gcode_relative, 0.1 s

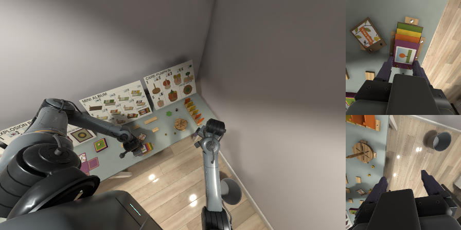R 463 5 226, 0 0 -100, 0 -100 0, 94. L 177 322 32, -1 0 -100, -42 -91 0, 55. Base. Camera 209 38 924, 35 27 -90, 62 -79 0

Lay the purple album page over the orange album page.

T2 G91 G1 X0.0 Y0.0 Z0.0 A0.0 B0.0 C0.0 S66.4
